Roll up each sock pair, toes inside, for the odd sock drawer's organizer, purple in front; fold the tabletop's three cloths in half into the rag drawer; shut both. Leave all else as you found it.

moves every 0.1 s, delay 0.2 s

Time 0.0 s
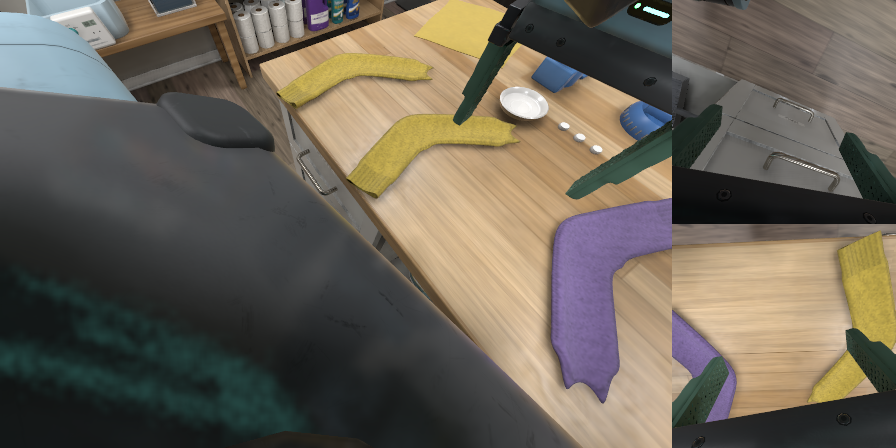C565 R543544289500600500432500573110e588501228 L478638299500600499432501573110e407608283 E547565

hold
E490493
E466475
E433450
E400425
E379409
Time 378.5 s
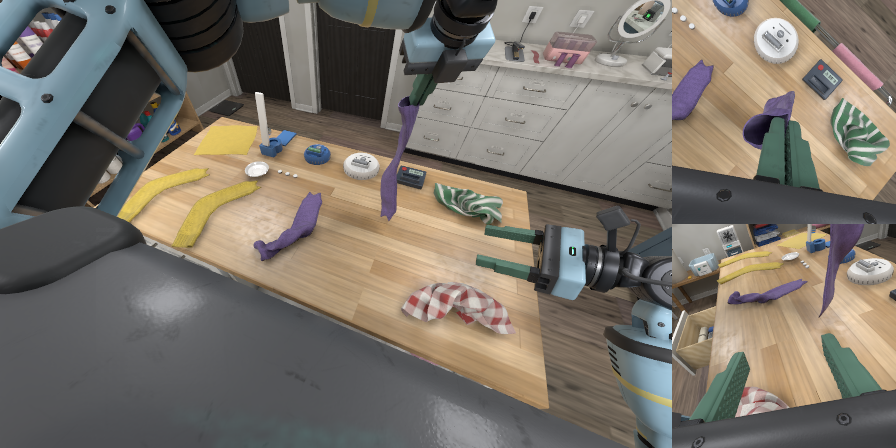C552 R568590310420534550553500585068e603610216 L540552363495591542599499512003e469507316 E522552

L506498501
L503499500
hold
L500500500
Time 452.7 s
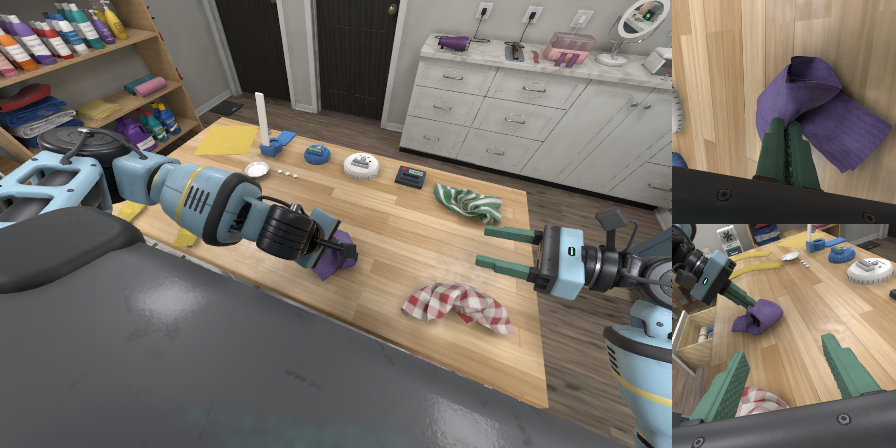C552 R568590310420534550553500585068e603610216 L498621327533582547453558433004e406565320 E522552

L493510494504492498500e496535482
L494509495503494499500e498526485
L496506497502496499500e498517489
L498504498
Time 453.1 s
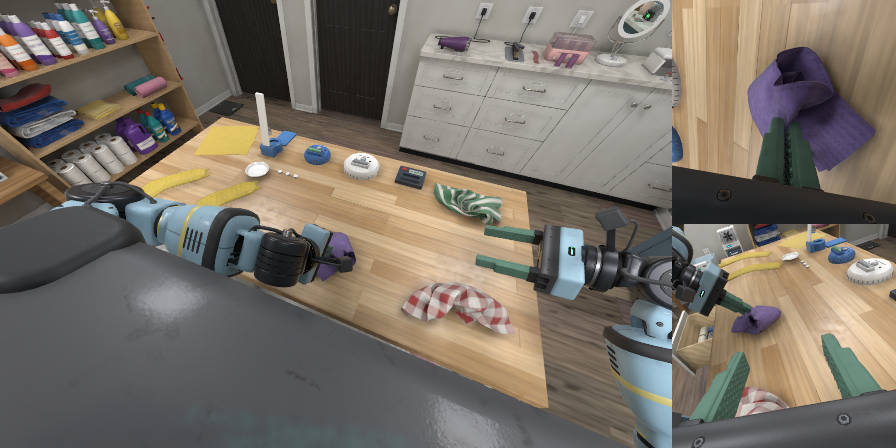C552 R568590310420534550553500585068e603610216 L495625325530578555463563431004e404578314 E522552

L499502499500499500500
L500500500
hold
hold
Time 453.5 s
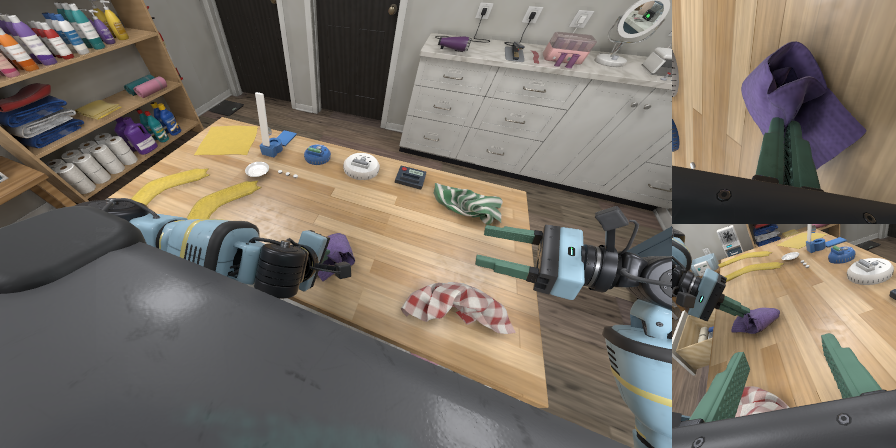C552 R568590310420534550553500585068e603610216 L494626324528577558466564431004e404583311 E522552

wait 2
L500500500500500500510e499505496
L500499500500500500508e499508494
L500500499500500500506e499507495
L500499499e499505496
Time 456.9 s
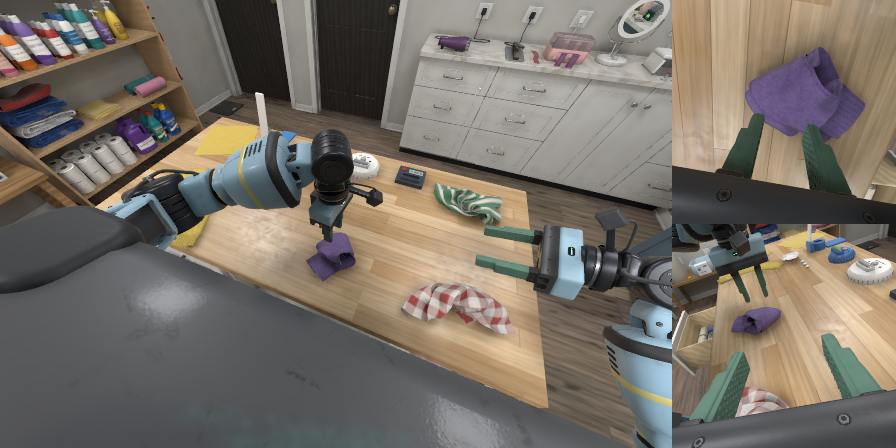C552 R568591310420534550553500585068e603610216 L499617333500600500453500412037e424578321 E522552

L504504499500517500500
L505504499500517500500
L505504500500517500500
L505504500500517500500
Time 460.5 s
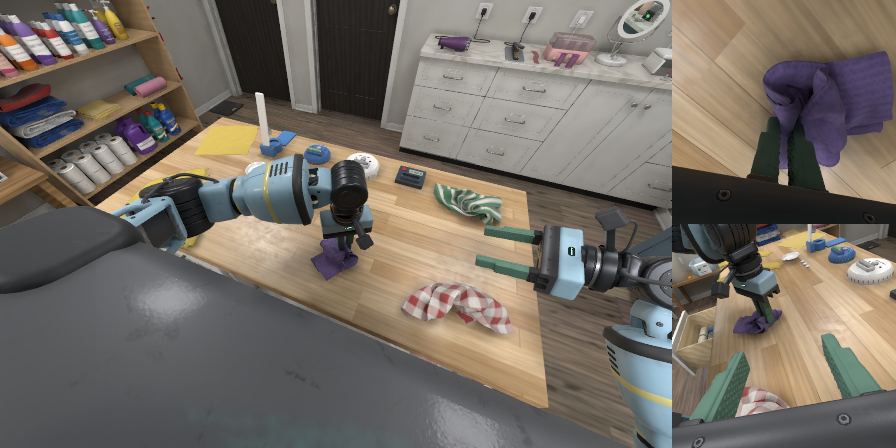C552 R568590310420534550553500585068e603610216 L506631332500600501402500482009e429580321 E522552

L500503498
L499500498500500498500
L499494499500499496500
L498489499500498495500
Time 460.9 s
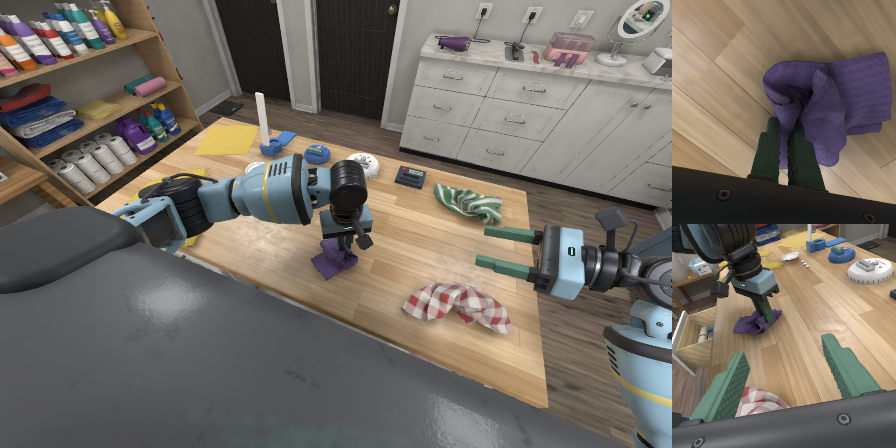C552 R568590310420534550553500585068e603610216 L506631331500600501402501482009e429579321 E522552

L497487498501497495500
L495487498501497494500
L494487497502496493500
L493488496502494492500
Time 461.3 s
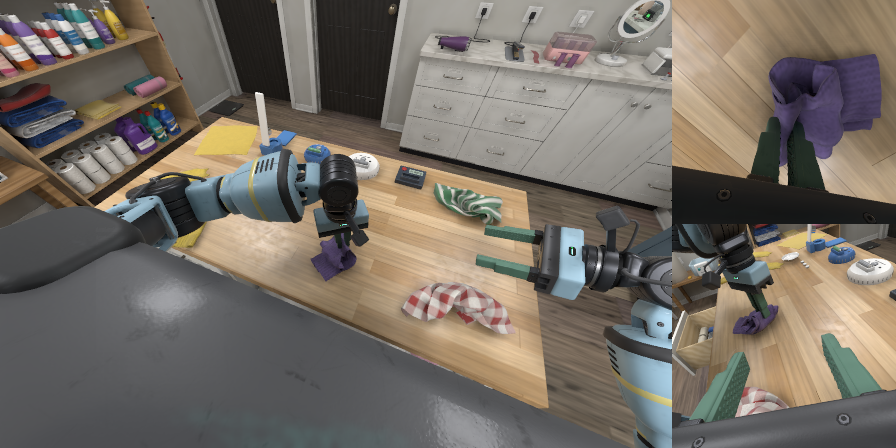C552 R568590310420534550553500585068e603610216 L505626331508600502403508479009e425579321 E522552

L493489495502493491500
L492491495502493491500e476497494
L491493494503492491500
L490494494504491491500
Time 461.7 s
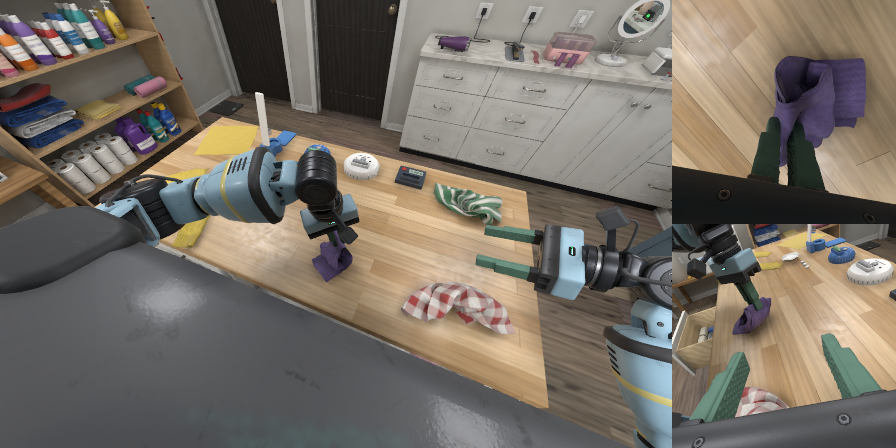C552 R568590310420534550553500585068e603610216 L501620329521598507407522470008e414578318 E522552

L490495493504491491500
L490496493504491491500
L490499494504491491500
L489502494504491491500
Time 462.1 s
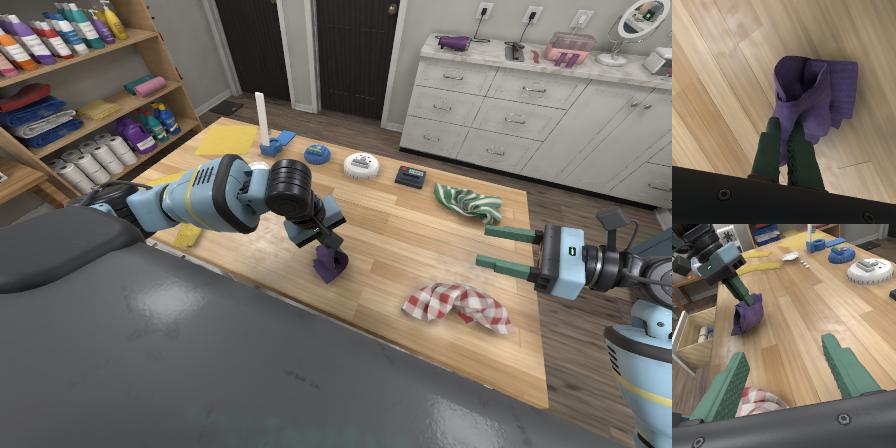C552 R568590310420534550553500585068e603610216 L497618326531594515415534461008e406578315 E522552

L489503494505490491500
L490504493506490491500
L491505493506491491500
L491506494506492492500
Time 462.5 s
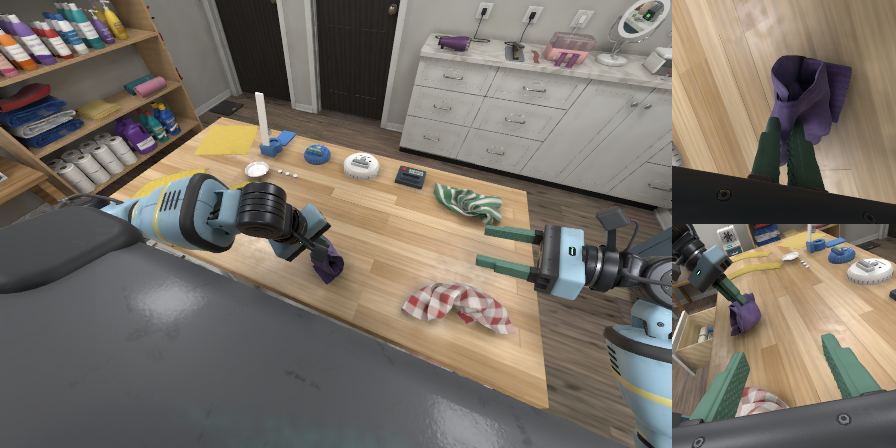C552 R568590310420534550553500585068e603610216 L492619323541587528428550451008e393579306 E522552

L491508495505493493500
L492510495505493493500
L492510495505493494500
L492510495504493495500
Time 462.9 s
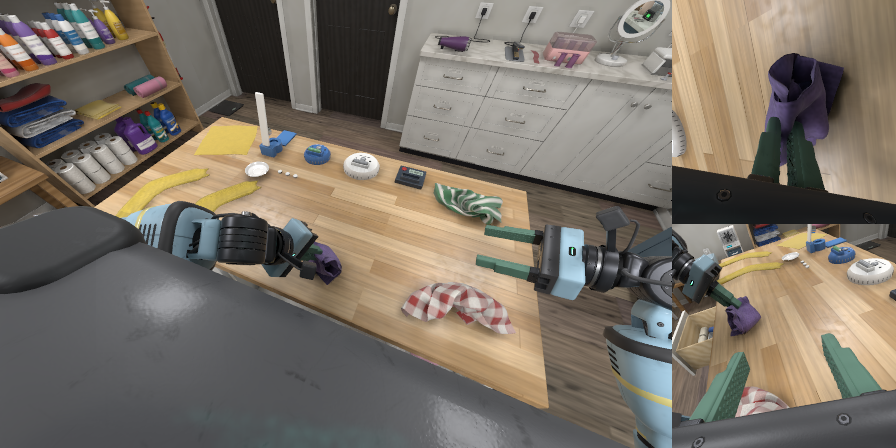C552 R568590310420534550553500585068e603610216 L489622320546579540440561448008e386581299 E522552

L493508496503494497500
L495506497502496498500
L498503498501498499500
hold
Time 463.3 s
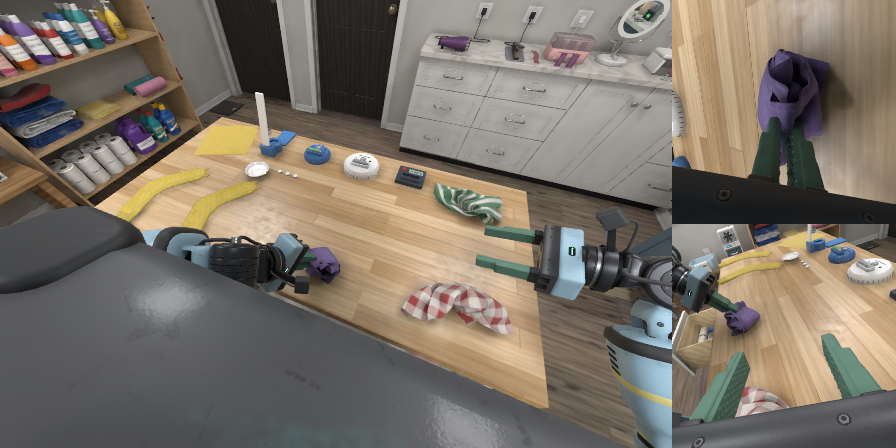C552 R568590310420534550553500585068e603610216 L486625319547575548448567447008e383582294 E522552

hold
hold
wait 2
L500500501500499500510
hold
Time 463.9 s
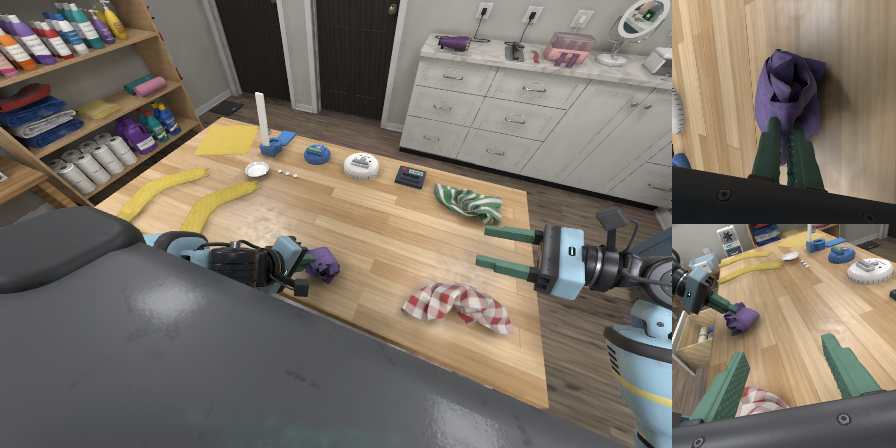C552 R568590310420534550553500585068e603610216 L486626318547574548448567447008e383583294 E522552

L500500500499500501500
L500499499499500501496
L500499500499500501503
L500499500499500501500
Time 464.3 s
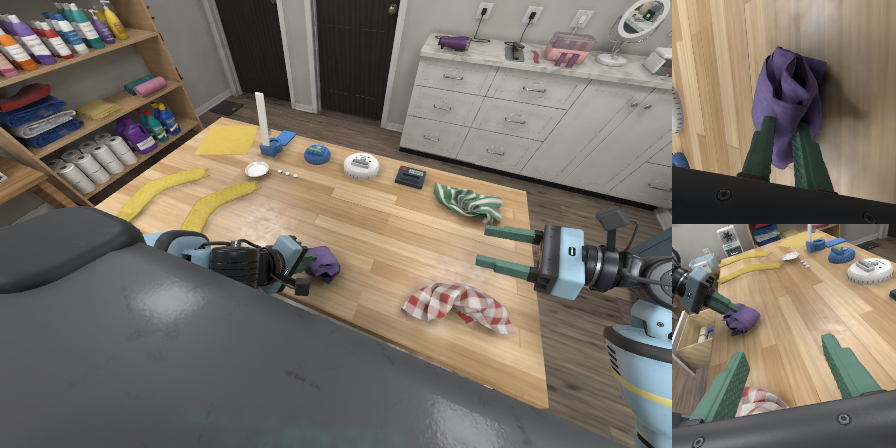C552 R568590310420534550553500585068e603610216 L486625318546575548448566446014e383583294 E522552

L499499499498500502509
L498498498497500503500
L497496497495500504503
L497495496493500506500
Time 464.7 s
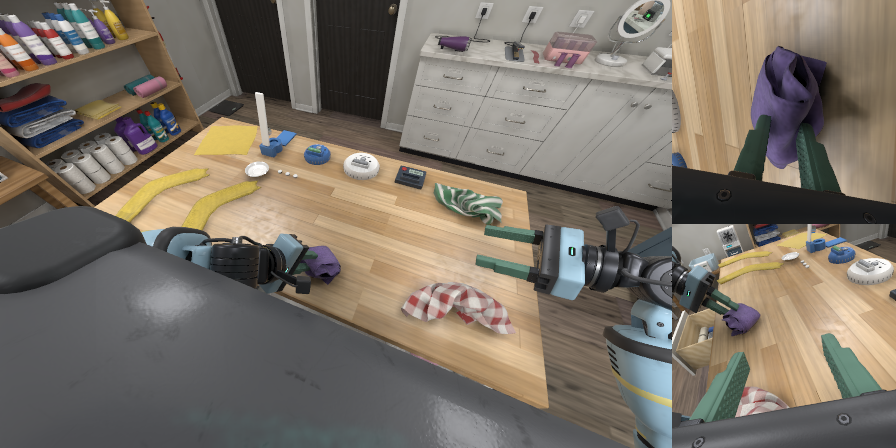C552 R568590310420534550553500585068e603610216 L485625318543578545446563444026e384583295 E522552

L496494496492500508509e510494514
L497490497491501510500
L498488498490502510513
L500488499489502510500
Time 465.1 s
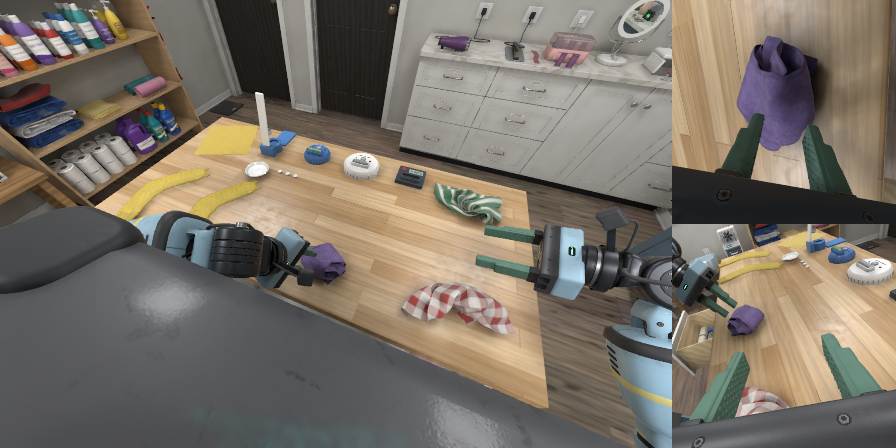C552 R568590310420534550553500585068e603610216 L484622317534587536439550438038e388581301 E522552

L502487501489502511513
L504487502490504511500
L506489504491505511512
L508492505491507511500
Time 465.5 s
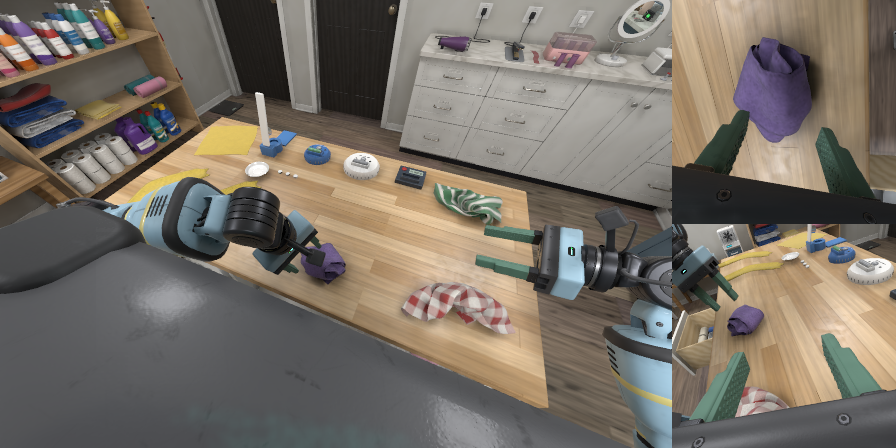C552 R568590310420534550553500585068e603610216 L484616317521596520430529434063e397580309 E522552

L510495505491508510511
L512496505492508510500e528491518
L511497505493508509504e525485518
L508497504495506506500e518486513
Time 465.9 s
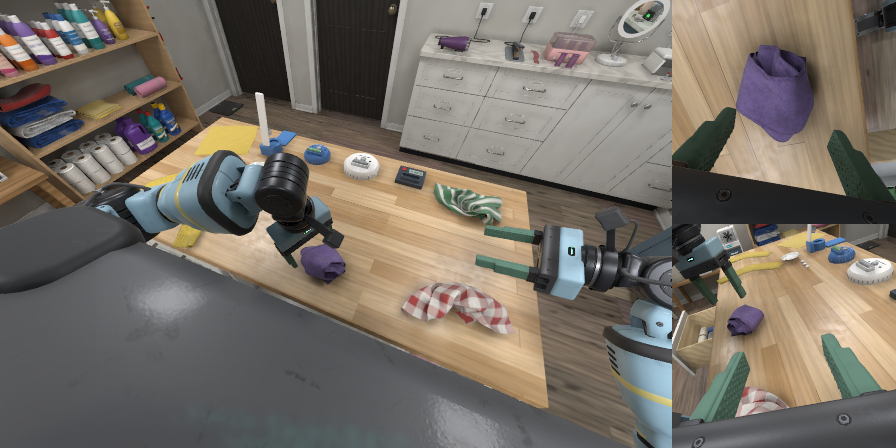C552 R568590310420534550553500585068e603610216 L488614319509599507421511439086e407579315 E522552

L505499502497503504500e511490508
L502499501499501502500
hold
hold
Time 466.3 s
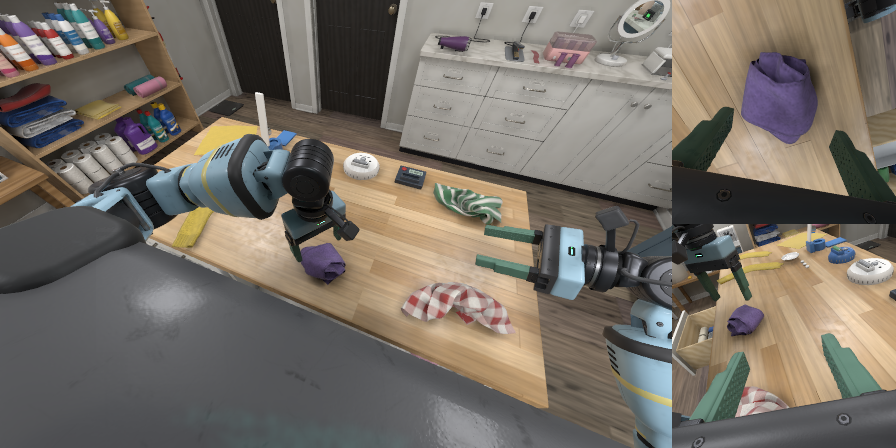C552 R568590310420534550553500585068e603610216 L491613320500600500416500445090e415573321 E522552

hold
L500508501e498497501
L501516501e497495501
L501524501e498502498
L501529501e498509495
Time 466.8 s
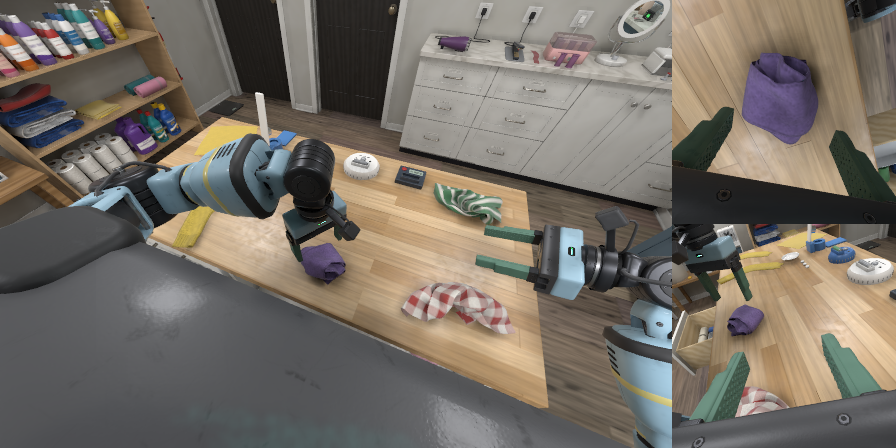C552 R568590310420534550553500585068e603610216 L491615320500600500416500445090e415572321 E522552

L500530500
L500524501
L501518501
L501514500
